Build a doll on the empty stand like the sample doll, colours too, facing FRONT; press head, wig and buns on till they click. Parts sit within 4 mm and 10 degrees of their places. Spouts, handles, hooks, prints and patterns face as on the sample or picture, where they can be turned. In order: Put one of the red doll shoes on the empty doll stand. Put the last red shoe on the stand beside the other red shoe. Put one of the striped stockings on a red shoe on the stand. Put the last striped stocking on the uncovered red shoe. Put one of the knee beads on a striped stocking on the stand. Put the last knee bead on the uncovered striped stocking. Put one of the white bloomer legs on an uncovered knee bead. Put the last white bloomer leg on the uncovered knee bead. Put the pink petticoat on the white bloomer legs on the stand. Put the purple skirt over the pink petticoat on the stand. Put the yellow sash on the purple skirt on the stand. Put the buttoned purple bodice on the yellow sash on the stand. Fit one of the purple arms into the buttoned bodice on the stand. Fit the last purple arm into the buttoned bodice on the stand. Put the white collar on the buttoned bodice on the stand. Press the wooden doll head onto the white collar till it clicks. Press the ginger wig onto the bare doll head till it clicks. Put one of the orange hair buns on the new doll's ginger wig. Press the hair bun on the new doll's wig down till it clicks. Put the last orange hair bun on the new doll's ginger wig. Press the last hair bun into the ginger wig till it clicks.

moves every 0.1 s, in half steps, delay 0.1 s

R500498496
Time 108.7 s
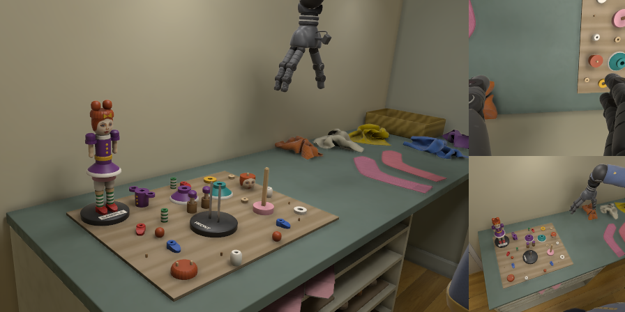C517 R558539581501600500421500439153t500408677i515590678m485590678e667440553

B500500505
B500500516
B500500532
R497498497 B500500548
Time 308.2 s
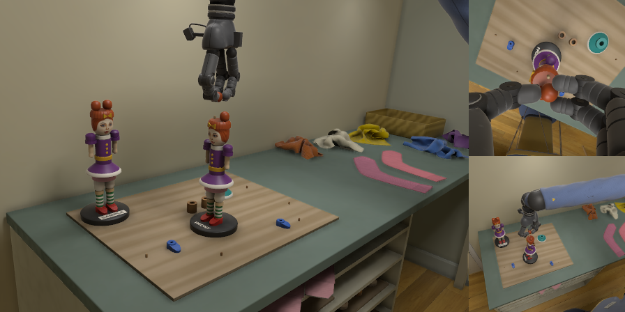C517 R494540487500600500535500594011t500482658i515515660m485515660e604430517

R498518496507500497500
R497532497510500493500
R495536493510500493500
R497528497507500497500e469520489
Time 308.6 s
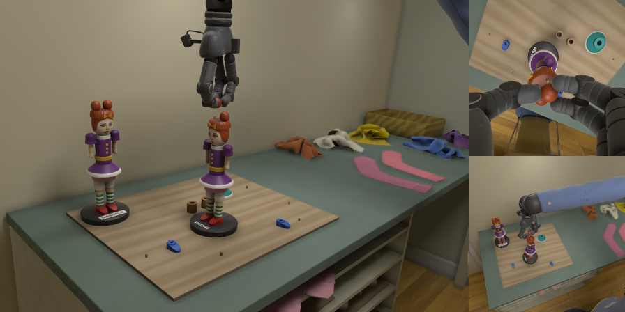C517 R493545487503600504535495593011t500482658i515515660m485515660e601430514

R502514499504500498500e479516503
R504502500502500499500e488510503
R503496497
hold
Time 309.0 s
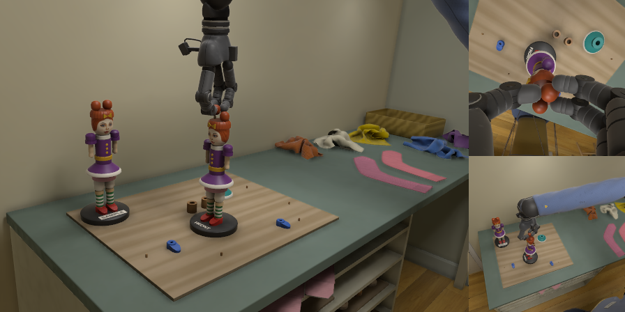C517 R493548487504600507535492593011t500482658i515515660m485515660e598432513

hold
hold
R499500498498500501500
R499502498
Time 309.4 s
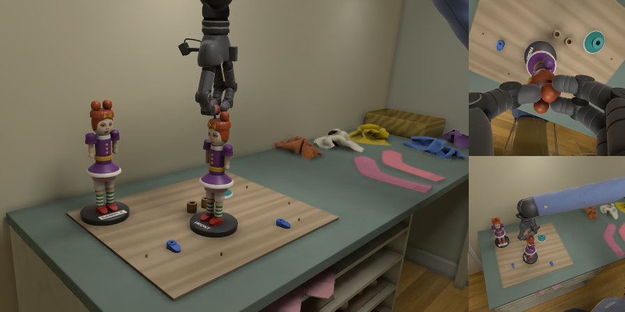C517 R493548487504600507535492593011t500482658i515515660m485515660e598433512

R499508498498500501500
R499510498
R501506497
hold
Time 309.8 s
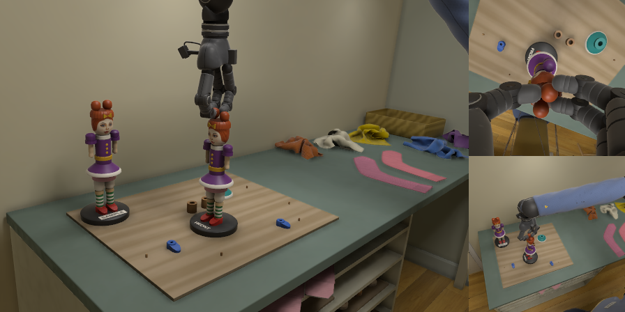C517 R493550487504600506535493593011t500482658i515515660m485515660e597434514

hold
hold
R501500497
R501502497t500503499i500498499m500496497
Rt500501500i500499500m500499499
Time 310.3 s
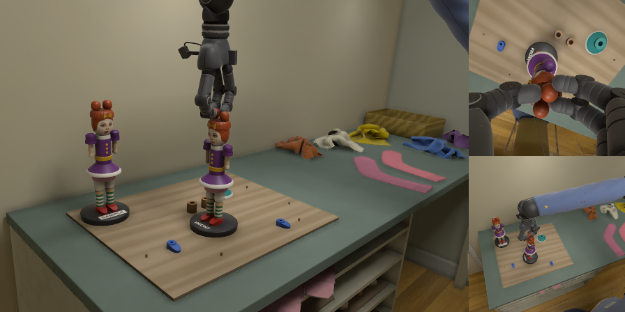C517 R493550487504600506535493593011t500482658i515515660m485515660e597434515

Rt500499500i500501500m500501500
Rt500498500i500502500m500502500
Rt500496500i500504500m500503500
Rt500495500i500505500m500504500
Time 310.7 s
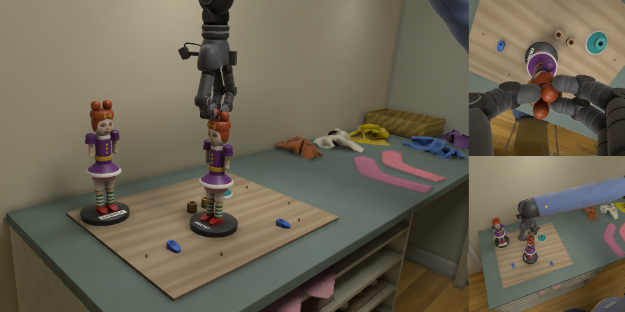C517 R493550487504600506535493593013t500481658i515516660m485517660e597434515

Rm500504500
Rt500498500i500503500
Rm500502500
hold
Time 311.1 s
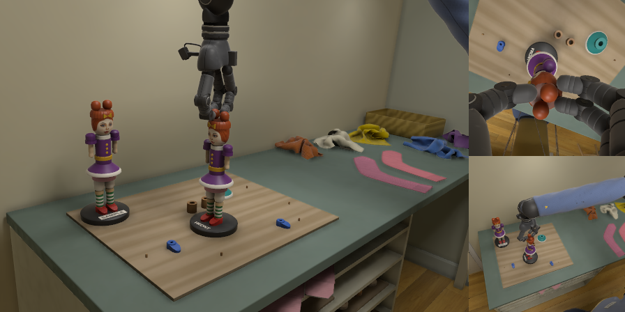C517 R493550487504600506535493593023t500476658i515522660m485521660e597434515

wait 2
R501478497496500502500
R503460503495500504500
R511462519493500505500
R515482530493500505500
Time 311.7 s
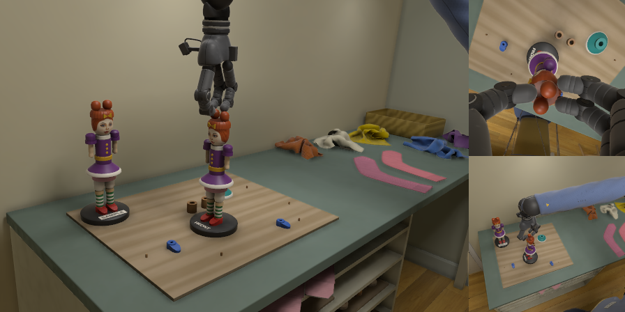C517 R493547488503600504535496594023t500476658i515522660m485522660e600433516

R511500526
R507512510496500502500
R503516497
R503516492
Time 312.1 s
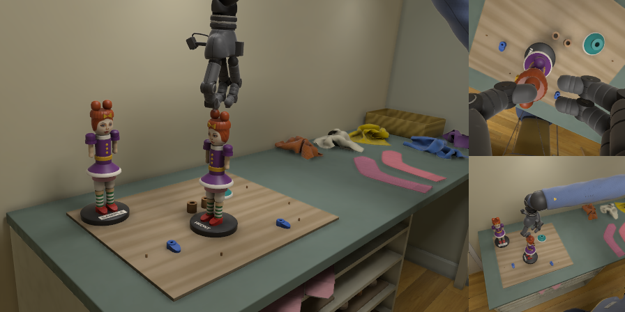C517 R495546493500600500535500594023t500477658i515522660m485522660e604433524

R502522490502500499500
R503526492t500497504
R503528492t500495506
R503532492t500493508
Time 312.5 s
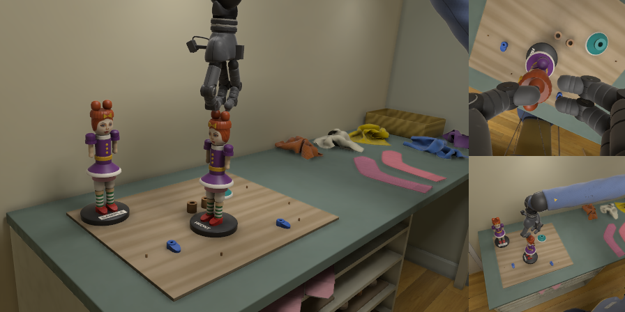C517 R495547491499600499535501594018t500481653i515522660m485522660e603434525

Rt500491510
Rt500489512
R505528496t500487514
Rt500485515
R505526498t500484516
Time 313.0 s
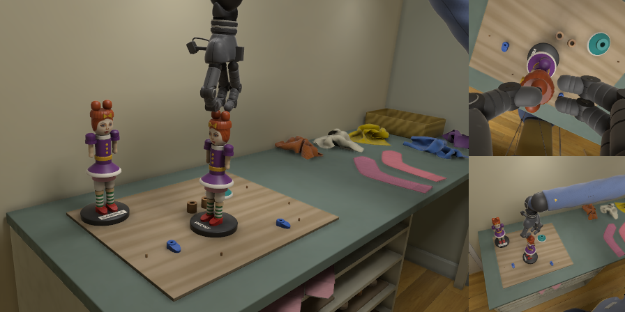C517 R495548491499600498535502594017t500483651i515522660m485522660e603435526

R504516505t500483517
R505504511t500482516
R506494513t500482514
R507486510t500485511
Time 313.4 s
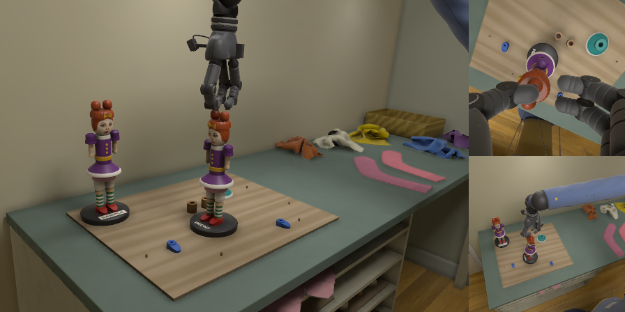C517 R495546492499600498535502594022t500477659i515522660m485522660e604434526

R507478506
R505474502t500494504
R504480498t500500499
R503488497t500510492
